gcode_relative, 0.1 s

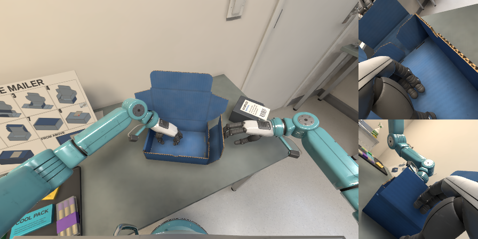R 430 -196 92, 7 58 -81, 10 81 58, 53, tips 15 13 124, 21 81 125, 4 81 125. L 459 44 17, 0 0 -100, 0 100 0, 36, tips 16 -20 124, 21 -71 125, 4 -71 125. Base. Head 0 52. Camera 140 0 580, 62 0 -79, 0 -100 0

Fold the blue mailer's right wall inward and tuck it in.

T1 G91 G1 X1.7 Y16.3 Z0.0 A3.1 B-0.4 C0.0 S52.8
T2 G91 G1 X0.0 Y0.0 Z0.0 A0.0 B0.0 C0.0 S21.0
